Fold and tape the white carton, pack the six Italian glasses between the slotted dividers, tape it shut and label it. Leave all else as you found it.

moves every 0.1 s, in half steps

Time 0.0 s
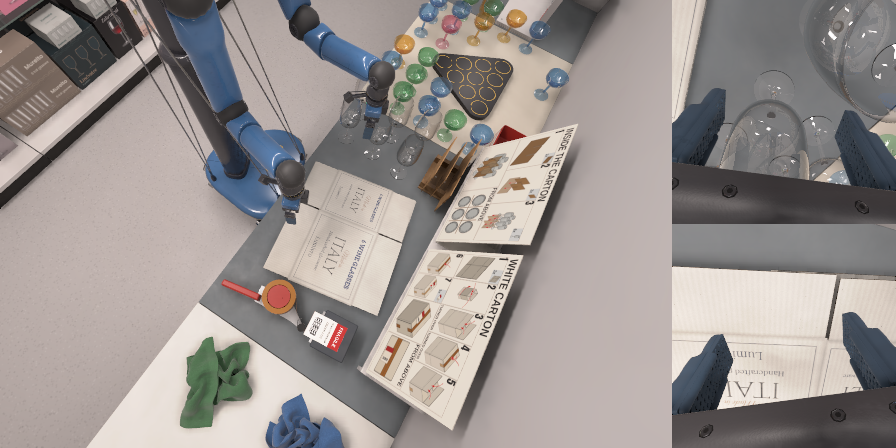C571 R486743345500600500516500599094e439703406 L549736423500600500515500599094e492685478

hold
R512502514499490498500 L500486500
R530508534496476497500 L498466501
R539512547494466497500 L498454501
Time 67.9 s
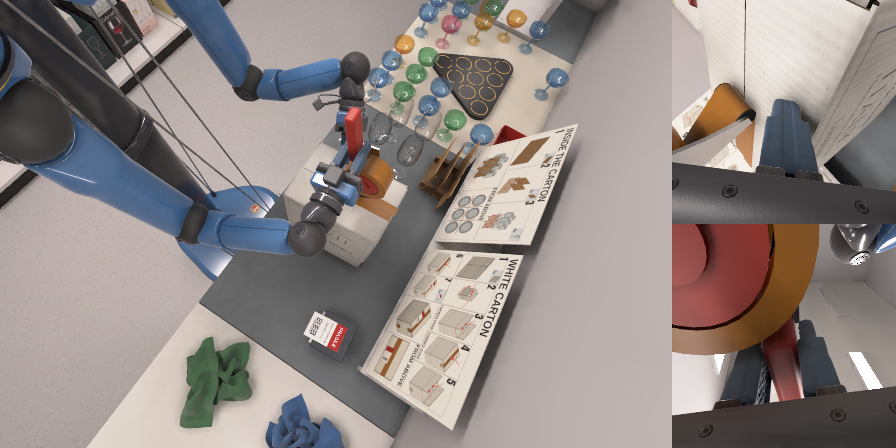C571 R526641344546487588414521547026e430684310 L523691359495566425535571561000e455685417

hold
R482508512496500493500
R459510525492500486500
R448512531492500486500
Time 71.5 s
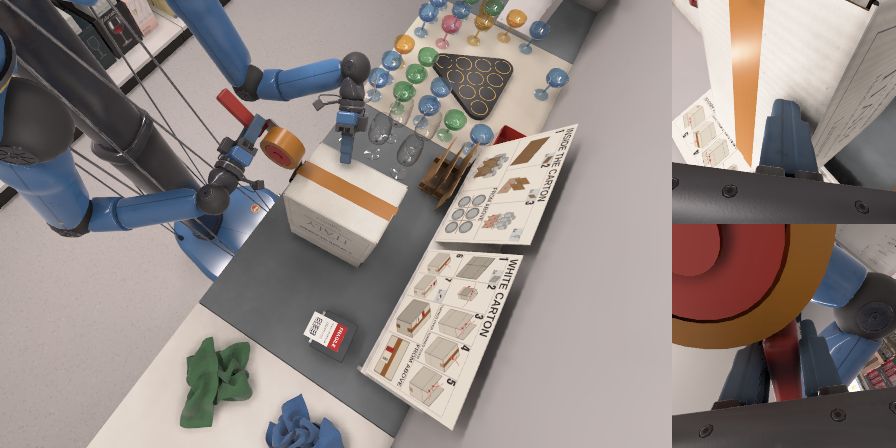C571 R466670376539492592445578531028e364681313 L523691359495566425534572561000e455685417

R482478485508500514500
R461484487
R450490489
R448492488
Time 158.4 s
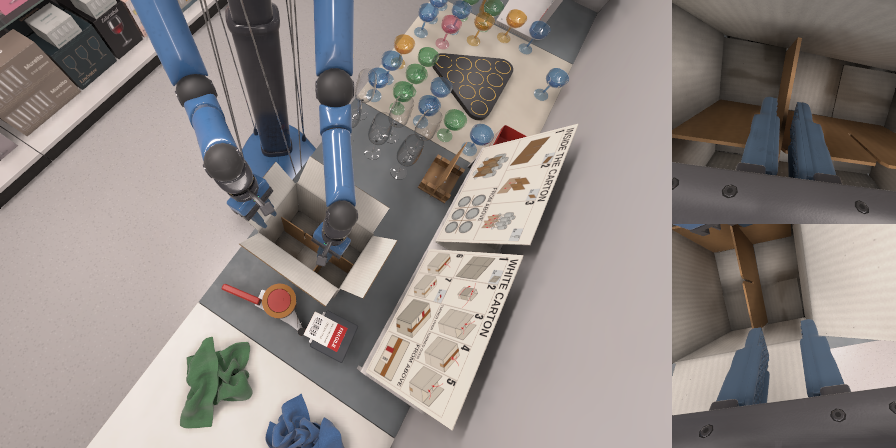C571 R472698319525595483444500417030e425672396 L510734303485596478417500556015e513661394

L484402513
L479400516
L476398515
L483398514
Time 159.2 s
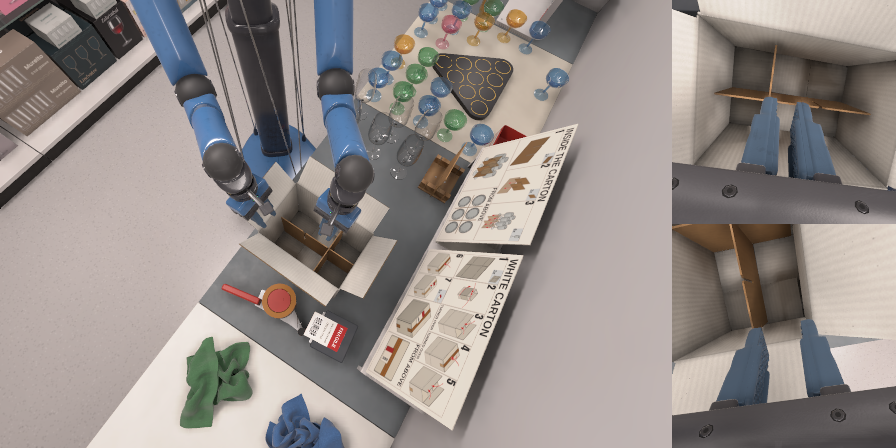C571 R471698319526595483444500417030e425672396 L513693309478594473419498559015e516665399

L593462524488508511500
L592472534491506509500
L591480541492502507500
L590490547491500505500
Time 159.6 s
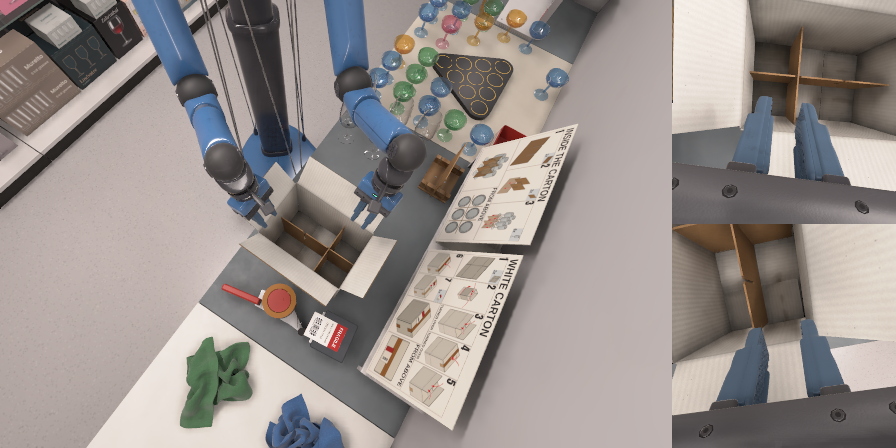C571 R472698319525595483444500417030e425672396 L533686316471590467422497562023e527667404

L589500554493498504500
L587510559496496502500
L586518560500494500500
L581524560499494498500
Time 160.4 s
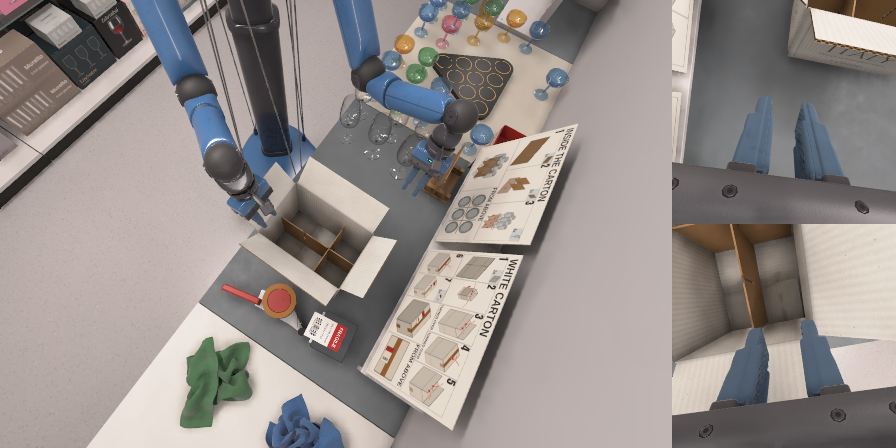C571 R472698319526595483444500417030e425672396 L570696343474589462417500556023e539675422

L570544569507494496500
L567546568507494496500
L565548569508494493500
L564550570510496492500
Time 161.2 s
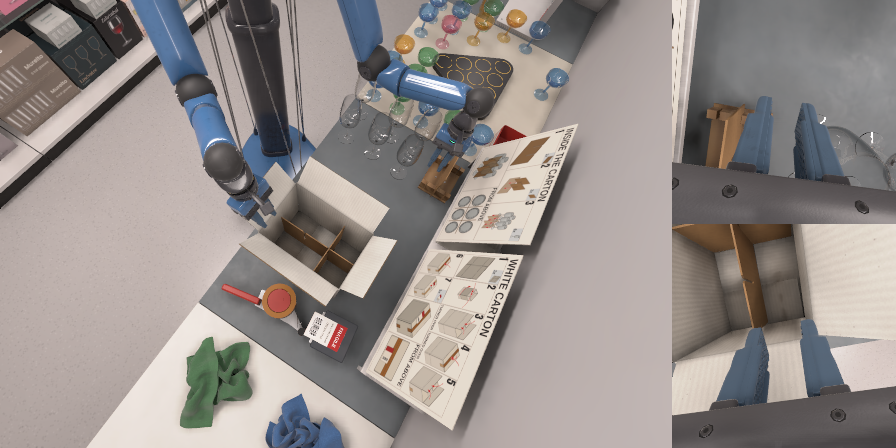C571 R472698319526595483444500417030e425672396 L599718374483595472415500552023e544678435

L553548571510504492500
L531528544
L510508515504502498500
hold
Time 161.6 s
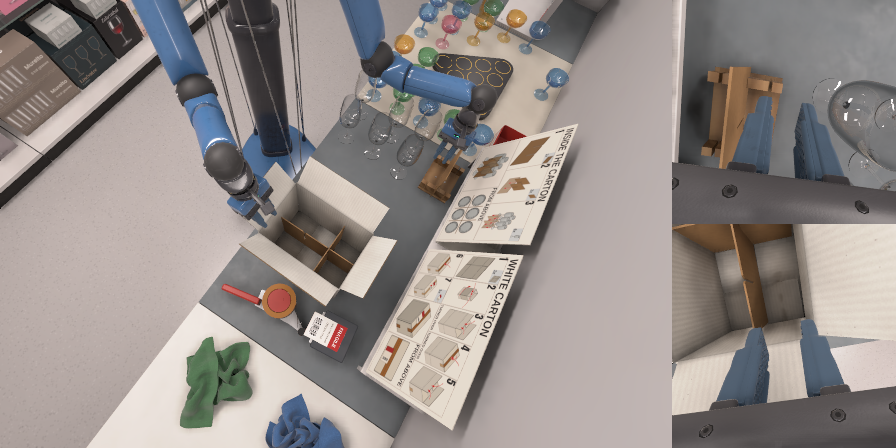C571 R472698319525595483444500417030e425672396 L606725385485596477416500554023e546678438

hold
hold
hold
L544518496
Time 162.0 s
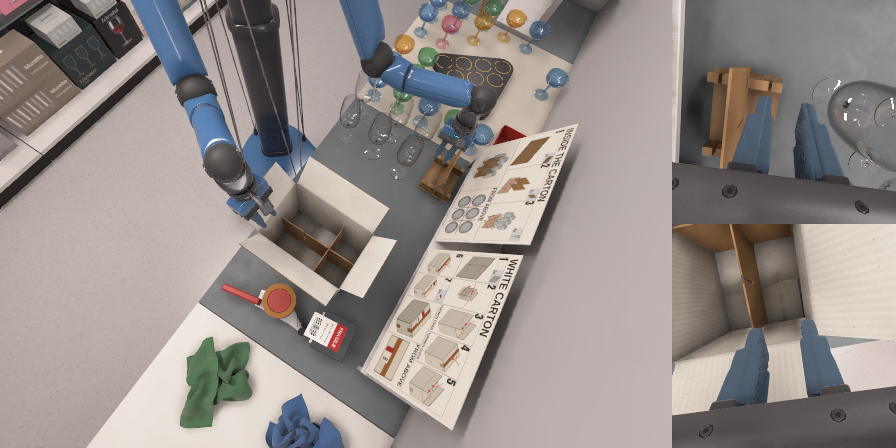C571 R472698319525595483444500417030e425672396 L606724384485596478416500554023e546678438

L582538496
L579548498500498500500
L555554500
L527554499
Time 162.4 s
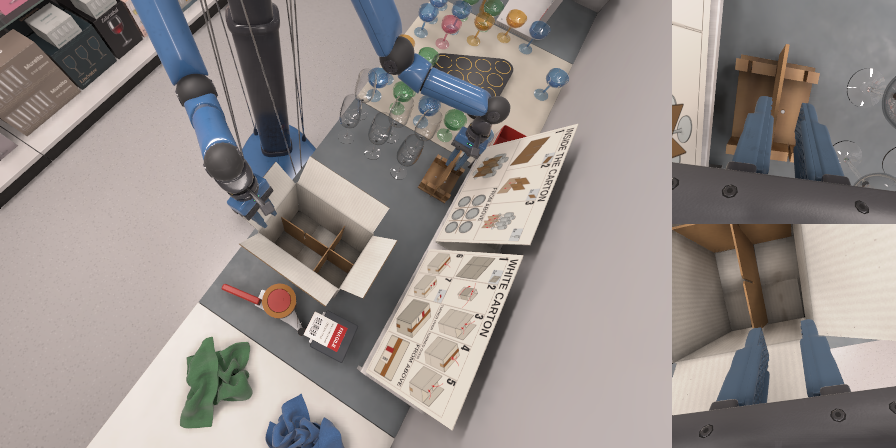C571 R472698319525595483444500417030e425672396 L621735384485596478416499554023e559669433

L507550501
L498530501
L498508501
hold
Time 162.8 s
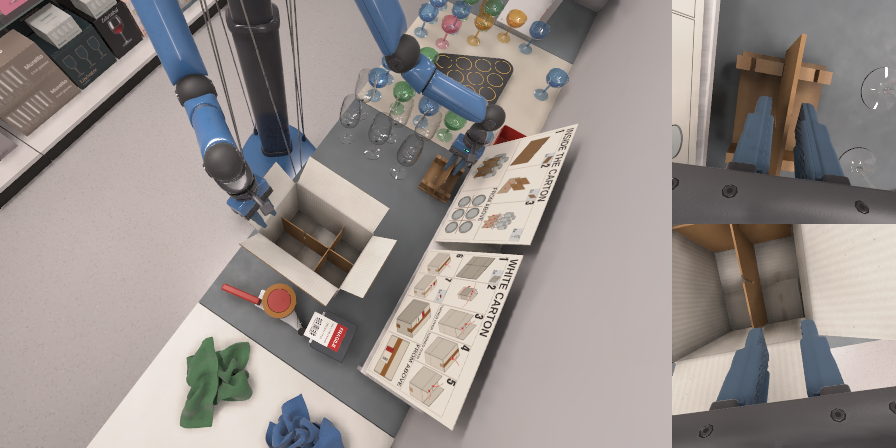C571 R472698319526595483444500417030e425672396 L622742384485596477416500554023e562667432

L501500502500500500478
hold
hold
hold
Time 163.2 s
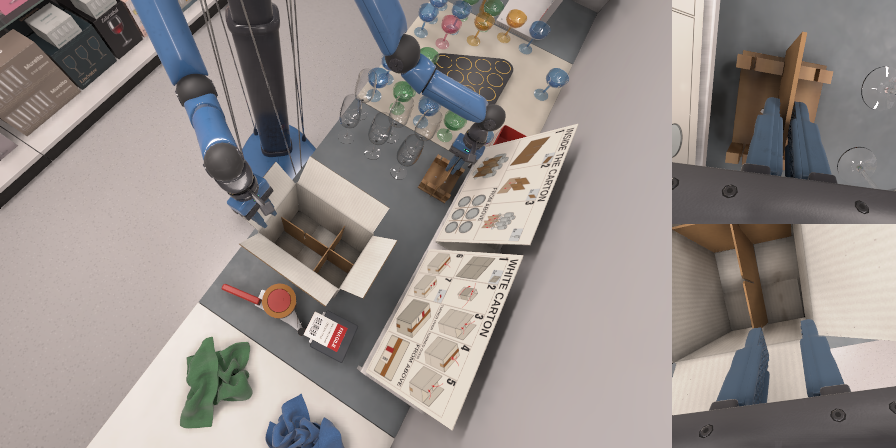C571 R472698319525595483444500417030e425672396 L622742384485596477416500554007e562667433

hold
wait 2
L500500500
hold
hold
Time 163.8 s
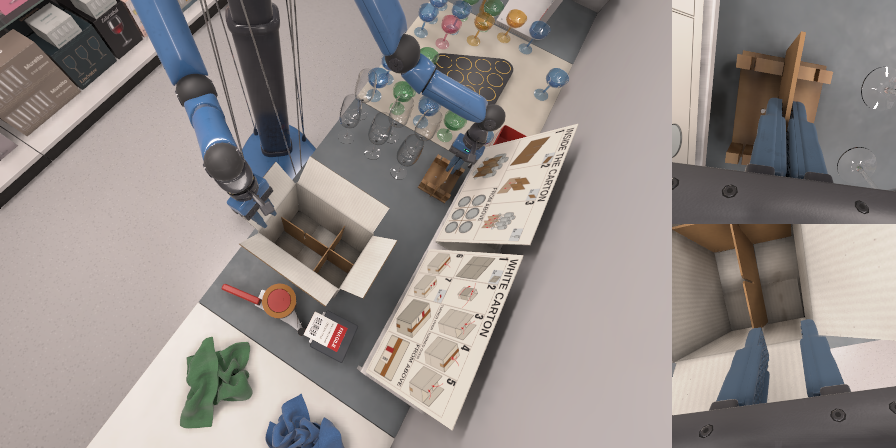C571 R472698319525595483444500417030e425672396 L622742384485596477416500554007e562667432

R493498499 L500460500
R485496497500502500500 L500422500499500498500
R482494496 L495404503497500495500
R482494496498502501500 L489400506493500492500
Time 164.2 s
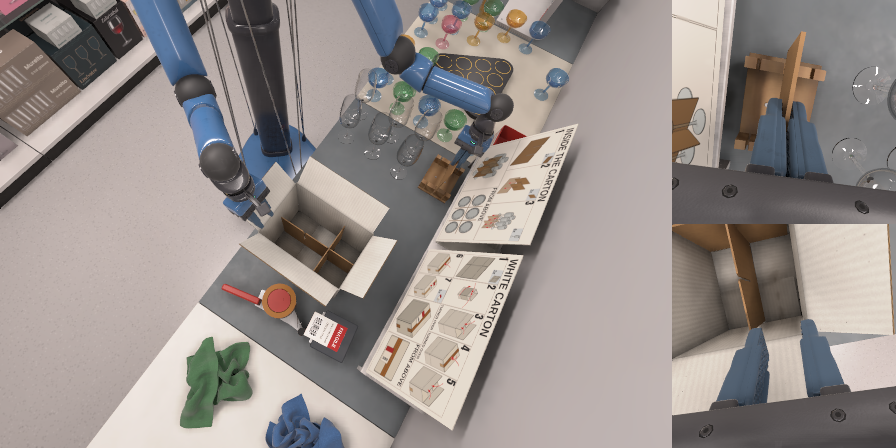C571 R469697318525595483443500417030e424672395 L622728384488596476416502554007e558670434

R482494496 L486396508491500487500
R482496496500502500500 L482394508489502483500
R482496496 L472400499484502484500
R484494495498502501500 L460408485481500486500
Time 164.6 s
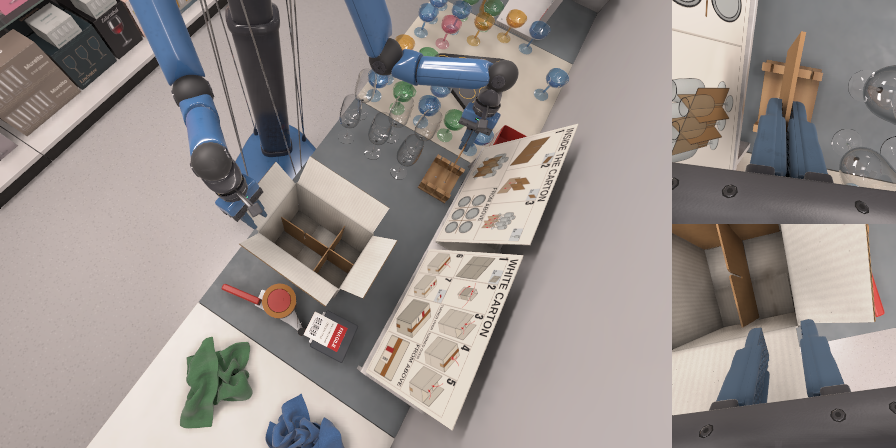C571 R466696318525595482442500418030e422673395 L619708385498595469417515553007e551675438

R484494495 L442426461479502487500
R484496495500502500500 L425442443475508488500
R483496494499504498500 L419450435477512487500
R484496491497506499500 L419450435479514487500
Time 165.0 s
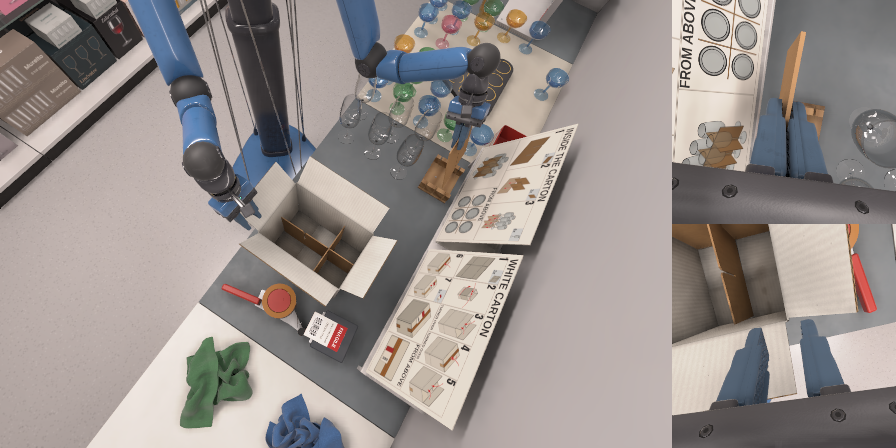C571 R462695316525595480441499420030e421673395 L603691374507588452422535552007e541680439

R484496491498506501500 L418450438481518486500
R485494490498504501500 L418450442483520482500
R485494490498504501500 L419450444485520481500
R484496491498506501500 L417450445485520481500
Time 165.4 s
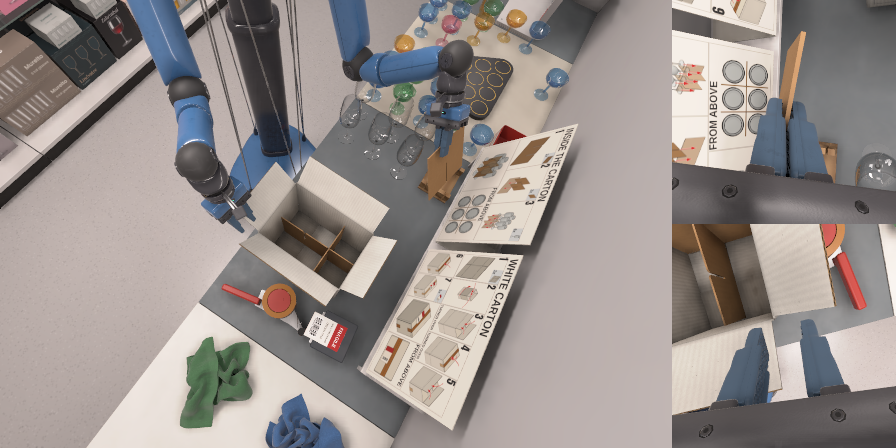C571 R458694314523595478438497422030e420673394 L585680361511580440436551557007e532683438

R484496491500506500500 L414452447486520483500
R486496492500506500500 L410454449487520484500
R486496492498504501500 L409456452487520484500
R484496491498504501500 L408460453488522486500
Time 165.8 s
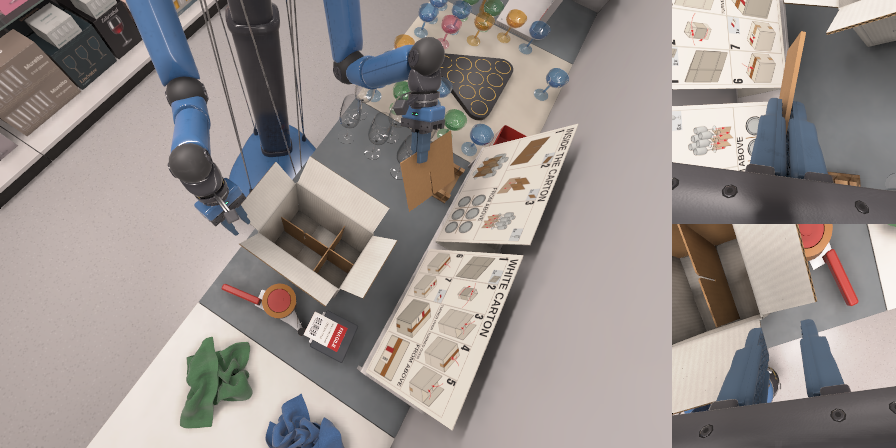C571 R455693312522595477435497424030e419672394 L566670349511572431453565560007e526684436

R484500493500504500500 L404466455491520491500
R485506494502504499500 L402470458491518496500
R485508494502504499500 L398476460493518499500
R485508494502504499500 L396482461496518502500
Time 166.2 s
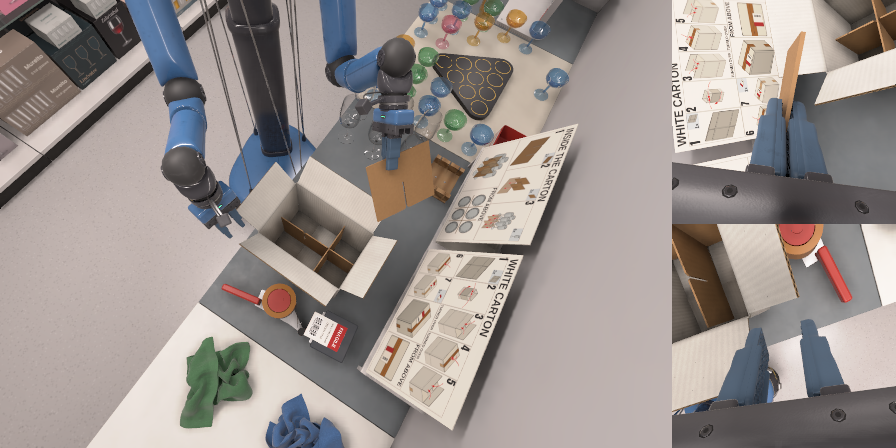C571 R452694310522595477432498427030e418672393 L544664339504567425465571561007e520684432

R485508494 L394488465499516507500
R485508494502504499500 L391494469504514511500
R485508494 L391502473509510516500
R485506494502502499500 L391508476511508519500
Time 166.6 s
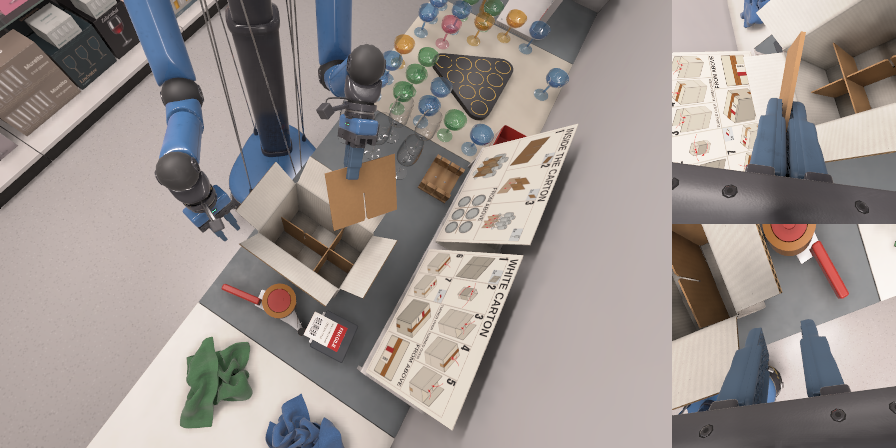C571 R449696309522595477430499428030e416672393 L520662332492568428466566567007e515682426

R484506495502504499500 L389514481514508522500
R486506496502504499500 L397518486519506522500
R492506498 L437510494512504514500
L481502499
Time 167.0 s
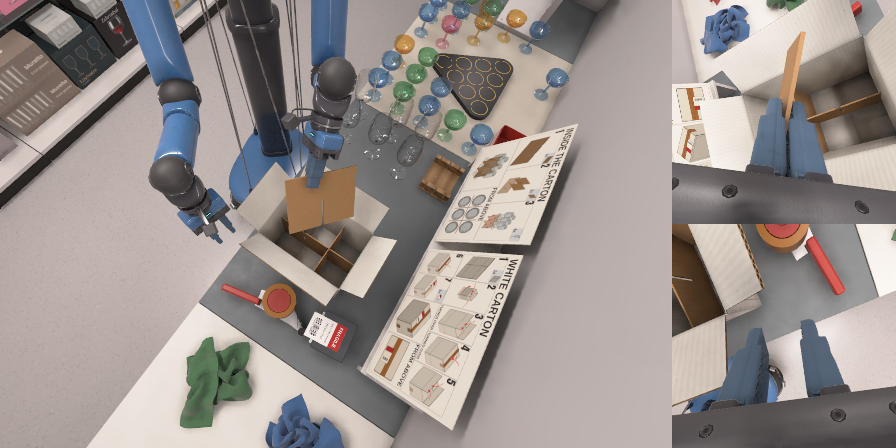C571 R446698308522595478429500430030e415672392 L499665328479574436460553575007e510680421

R501498502 L501500502501500502500
hold
hold
hold
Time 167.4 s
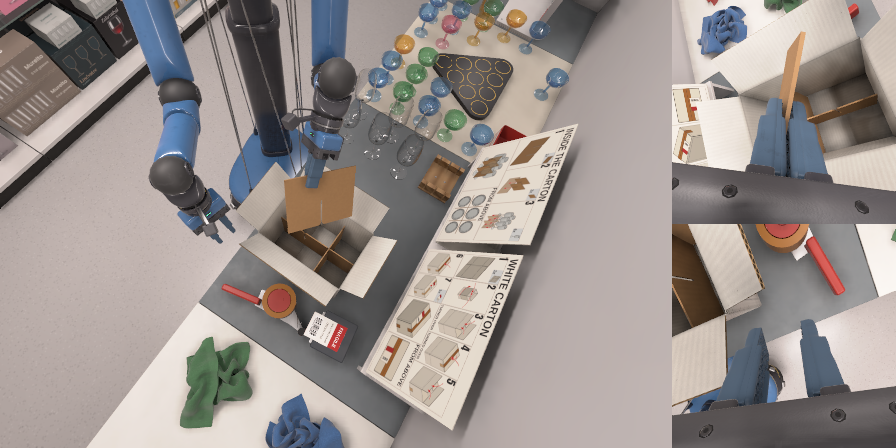C571 R446698308522595478429500430030e415672392 L499665329478574436460553575007e510680421

L486536492512498498500
L472572483525496495500
L469584481530492497500
L472580481531488499500
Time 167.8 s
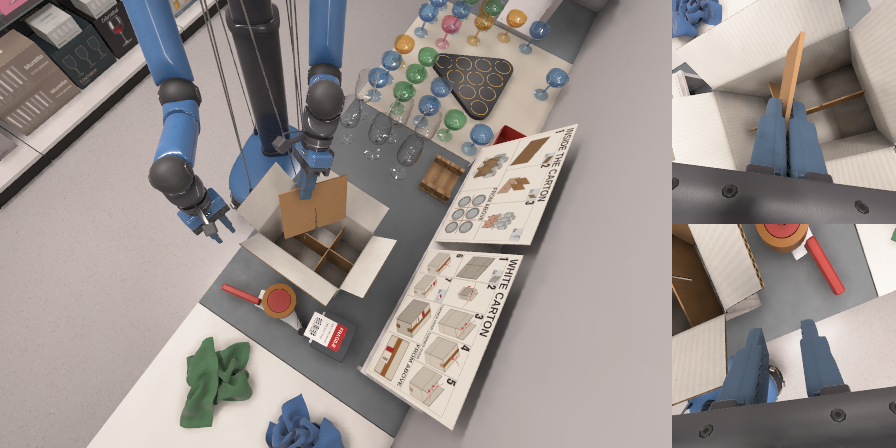C571 R446698308522595478429500430030e415672392 L495678326482583448458541581007e507679419

L476566481530486501500
L480552481530482504500
L488542482526478506500
L492536482523476508500
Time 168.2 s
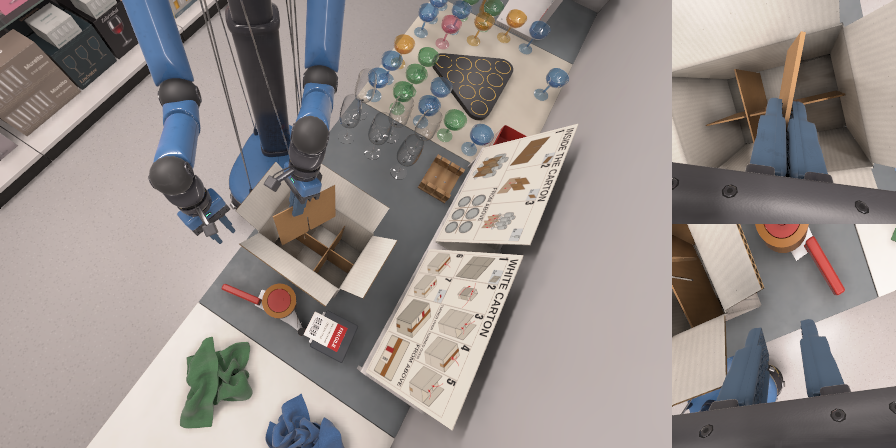C571 R446698308522595478429500430030e415672392 L490691321485593466446521581007e505675411

L498534480519472510500
L504532482517470511500
L506530483516468509500
L505532484514470508500
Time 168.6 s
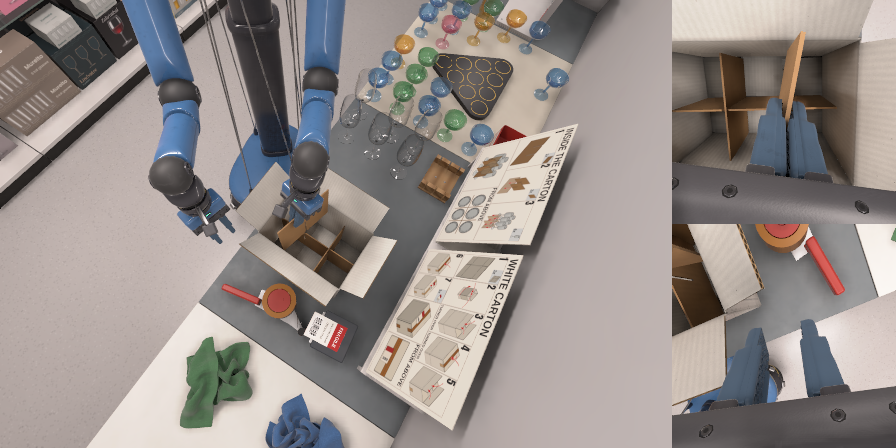C571 R446698308522595478429500430030e415672392 L491699317484596476428505569007e505671405

L503536489508478507500
L503538496504486503500
L500538500500490500500
L498536501500492500500
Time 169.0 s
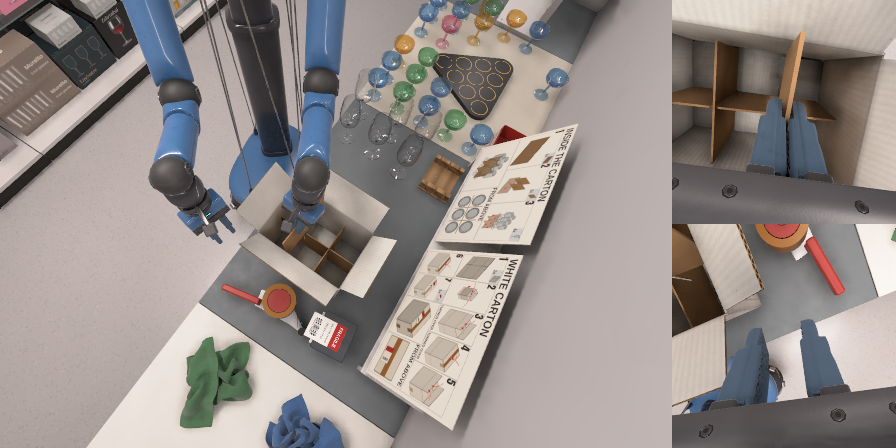C571 R446698308522595478429500430030e415672392 L491707315484596478419500559007e505671405

L499522503500494500500
L501506502
hold
hold
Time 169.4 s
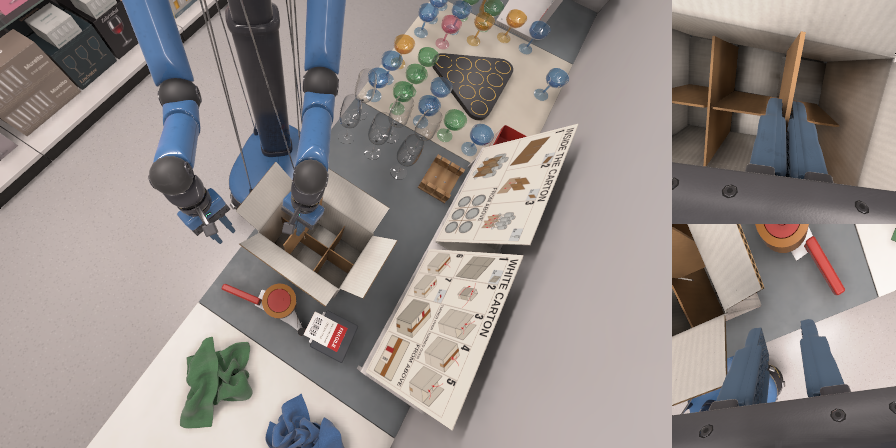C571 R446698308522595478429500430030e415672392 L491710315485596478418500557007e505671406

L500522500
L500546500
L500550500
L502542499
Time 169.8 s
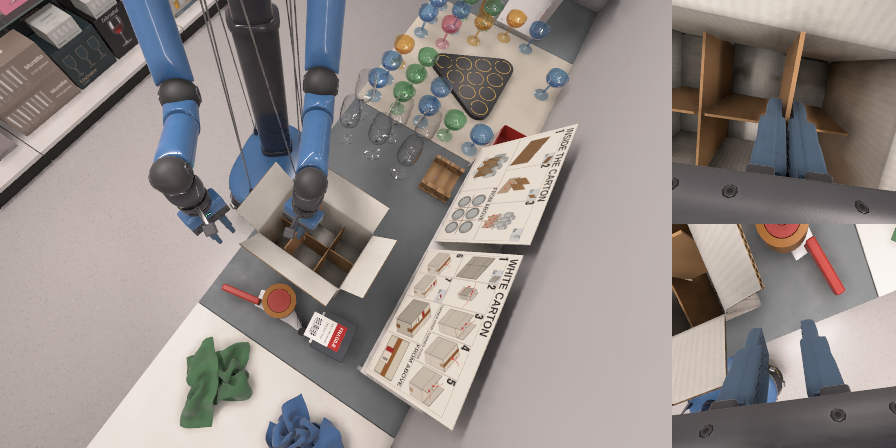C571 R446698308522595478429500430030e415672392 L491719315485596478418500557007e505672407

L501538502
L501532502
L500518500
hold
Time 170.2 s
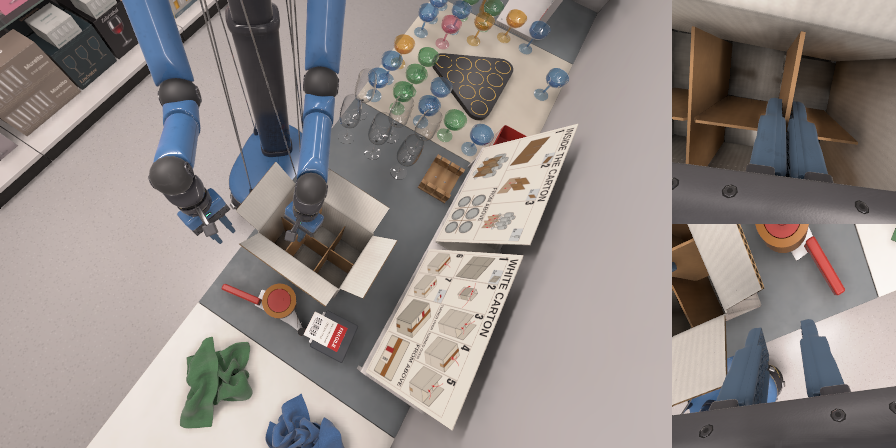C571 R446698308522595478429500430030e415672392 L491725315485596478418500557007e505672408

hold
hold
L499526503
L499554503
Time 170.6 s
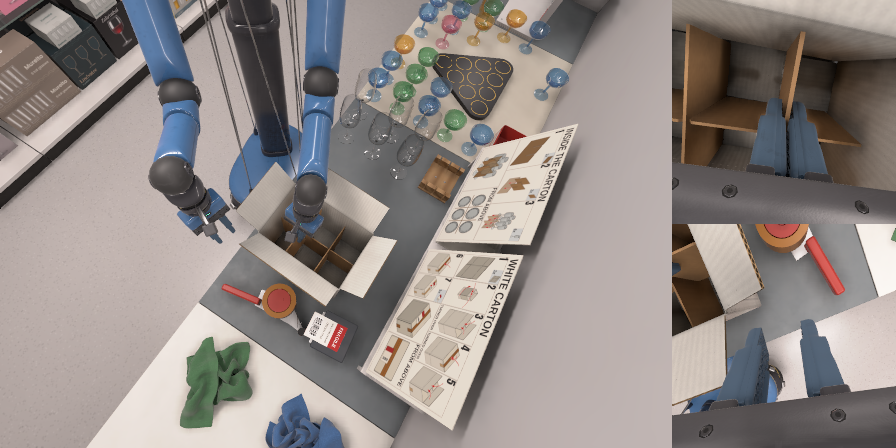C571 R446698308522595478429500430030e415672392 L491729315485596478418500557007e505672408

L500560500
L500552500
L500544500
L500534500
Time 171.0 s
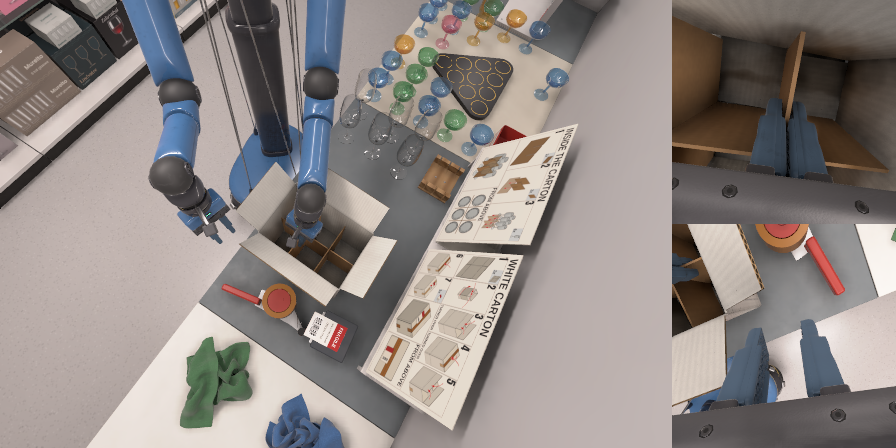C571 R446698308522595478429500430030e415672392 L491740315485596478418500557007e505672407

L500516500
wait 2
L501500502500500500510
L500500500500500500508
hold
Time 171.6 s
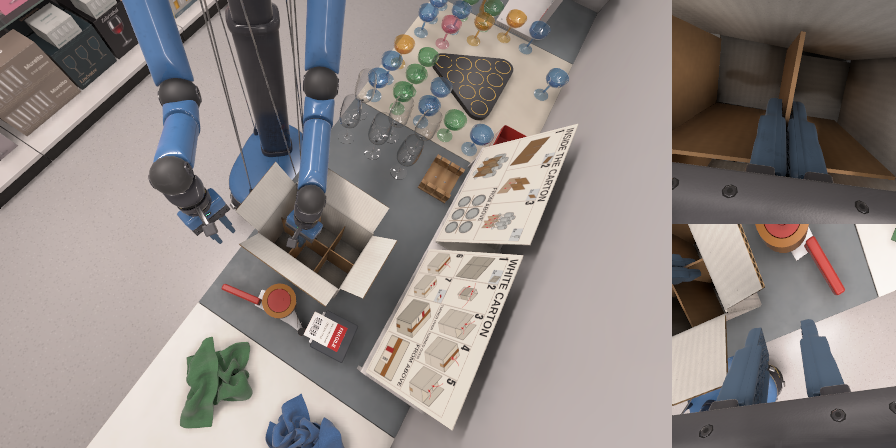C571 R446698308522595478429500430030e415672392 L491742315485596478418500557007e505672407

hold
L500500500
hold
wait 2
L500462500
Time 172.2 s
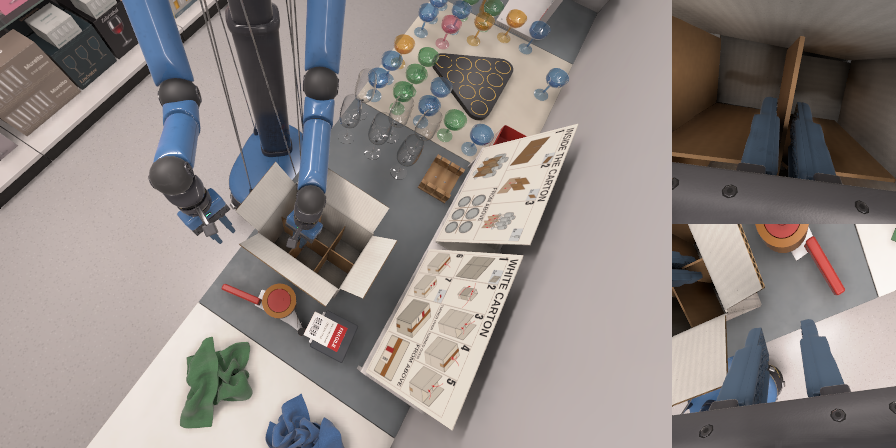C571 R446698308522595478429500430030e415672392 L491742315485596478418500557015e505672407

L502424499
L507408496
L514406492
L520402487
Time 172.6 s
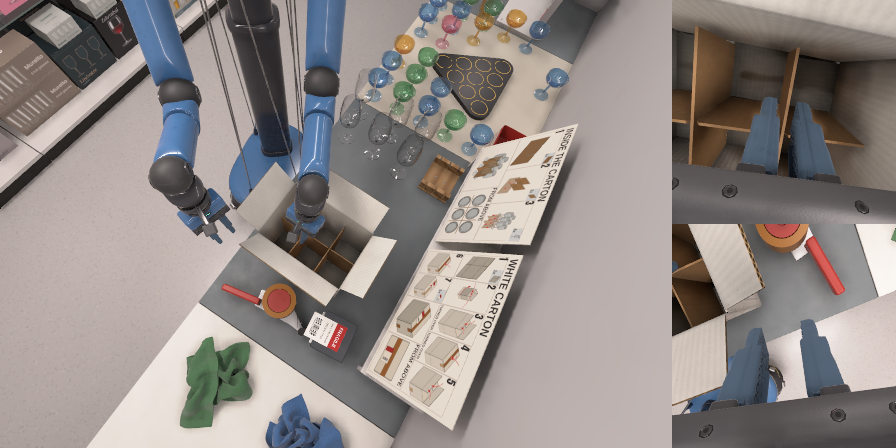C571 R446698308522595478429500430030e415672392 L493723314485596477418500557015e506672407

L524398485
L526398486501500502500
L533406493499500503507
L546424518495498507500
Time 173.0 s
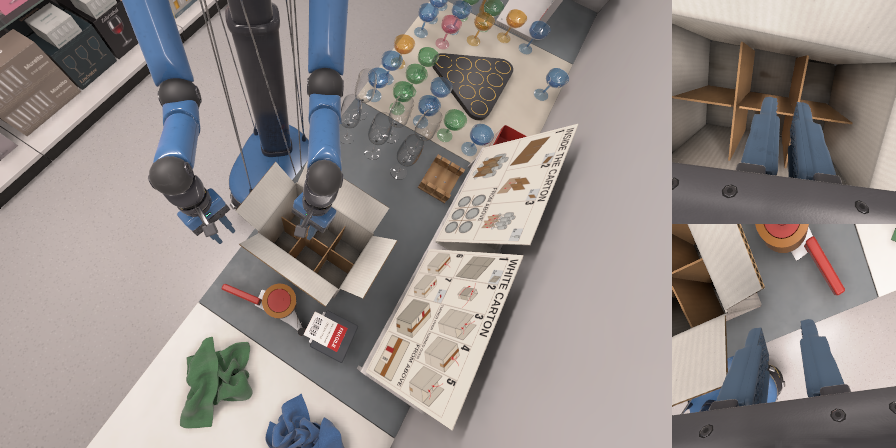C571 R446698308522595478429500430030e415672392 L499702311484596477418500557015e508668402

L563444543489494513516
L568458561485492515500
L568466570484490513500
L564474574484486513500
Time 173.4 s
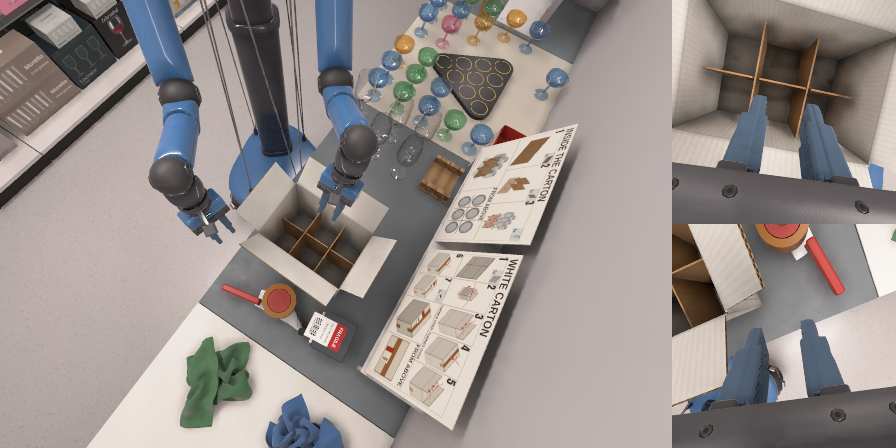C571 R446698308522595478429500430030e415672392 L513691323477591466414497552031e516675413

L560482576484484513500
L560490576485480510500
L563498577487476509500
L568506577490472510500
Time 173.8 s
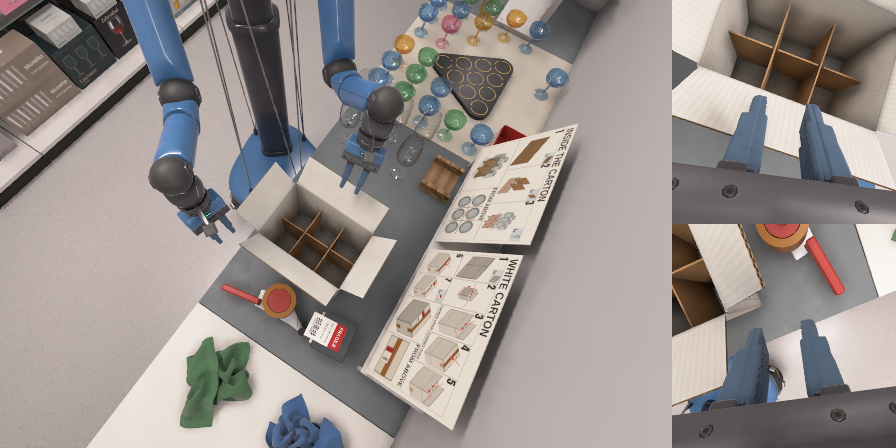C571 R446698308522595478429500430030e415672392 L527688340475584452408495539031e519684431

L569510576491470509500
L571516575495468507500
L572522572497466506500
L571526571498466505500
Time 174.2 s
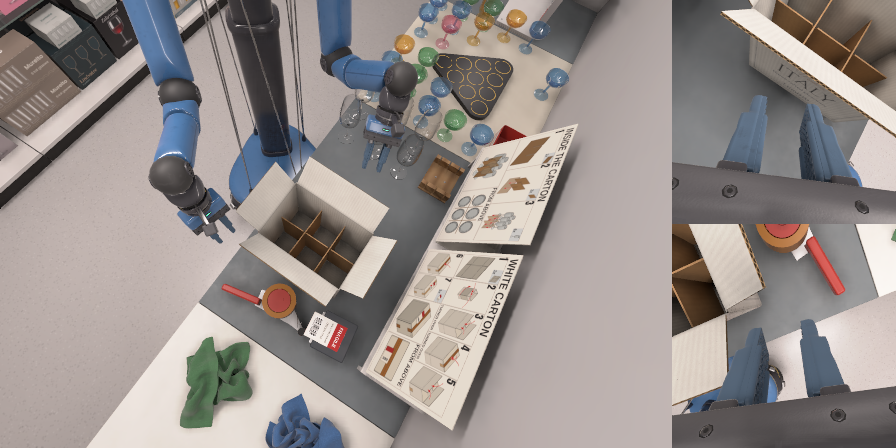C571 R446698308522595478429500430030e415672392 L543691357483580442402491516031e516688447

L570530573502466504500
L569532576504466503500
L566536578505466504500
L562538580506466503500
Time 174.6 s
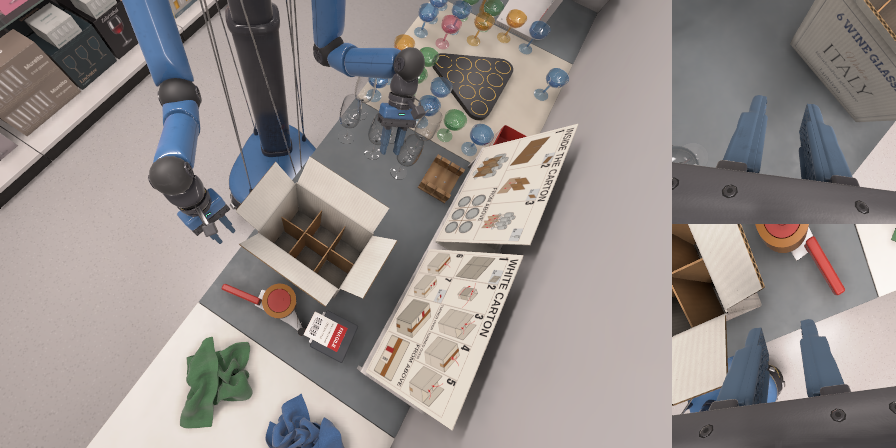C571 R446698308522595478429500430030e415672392 L558698374495580441401487490031e510689458

L561540581509466504500
L555542584509468504500
L550544587509468504500
L545544590512468505500
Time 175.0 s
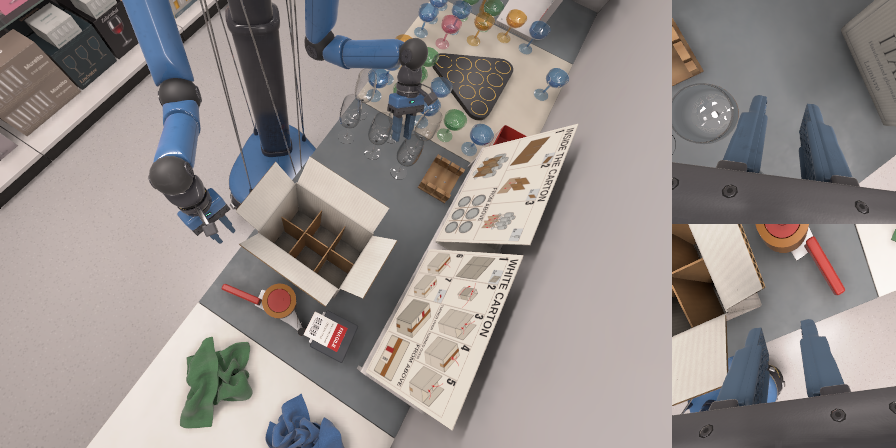C571 R446698308522595478429500430030e415672392 L570707392506584446407485465031e503689463

L537542584512472505500
L523528554506482503500
hold
L501502502
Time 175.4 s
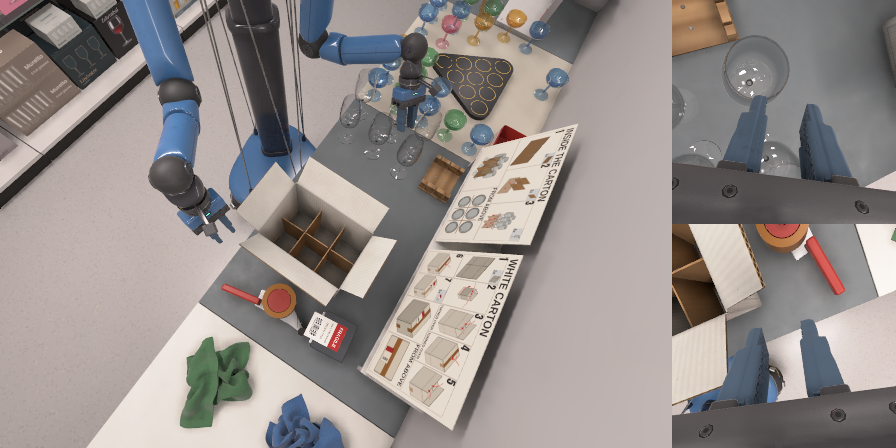C571 R446698308522595478429500430030e415672392 L575712404511586451414484452031e499688464

hold
L503502494
L515510464502500499500
L525522438
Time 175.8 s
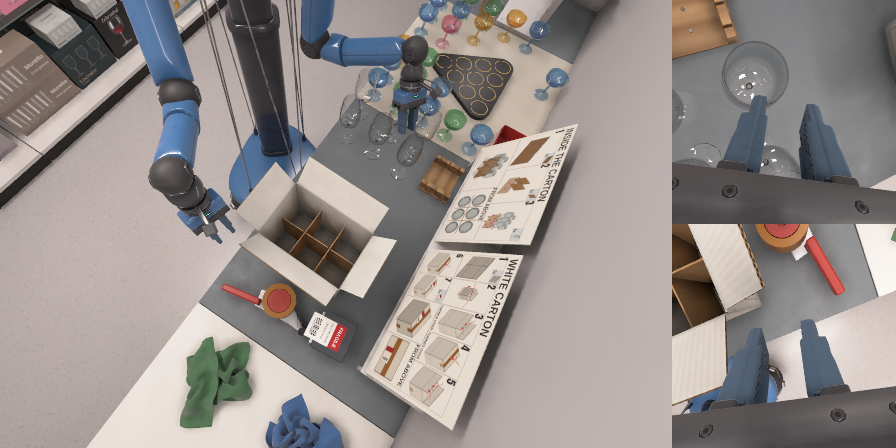C571 R446698308522595478429500430030e415672392 L576714401512587451414485452031e502688463

L522536445
L513548465
L506552485
L501550497
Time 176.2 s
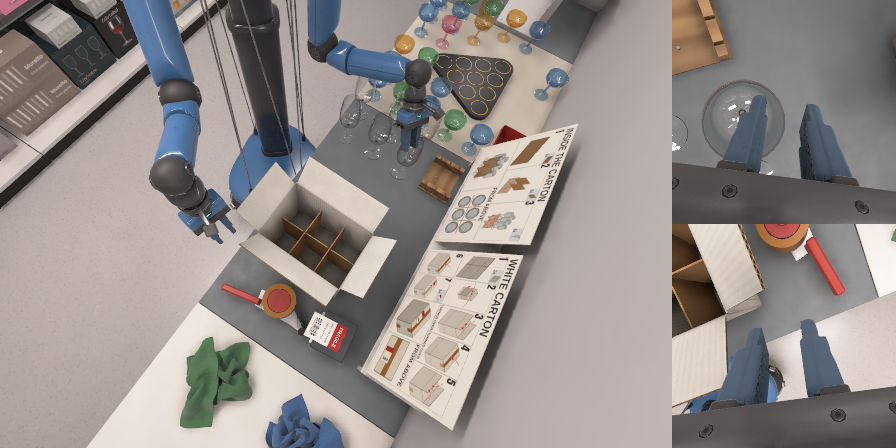C571 R446698308522595478429500430030e415672392 L580724392511587452414485452031e506689461

L499530503
L499510503
hold
L500500500500500500470
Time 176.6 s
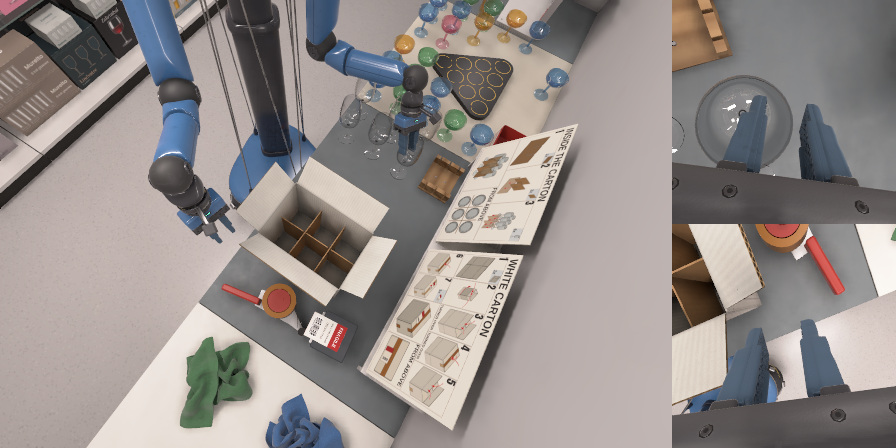C571 R446698308522595478429500430030e415672392 L580728392512587452414485452031e505689462

hold
hold
hold
hold
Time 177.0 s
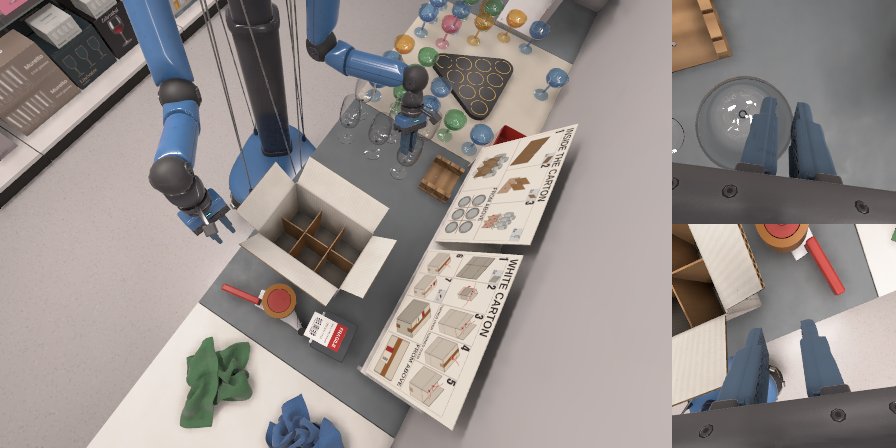C571 R446698308522595478429500430030e415672392 L580728392512587452414485452013e505689462

hold
hold
hold
L500462500
L500426496500502500500
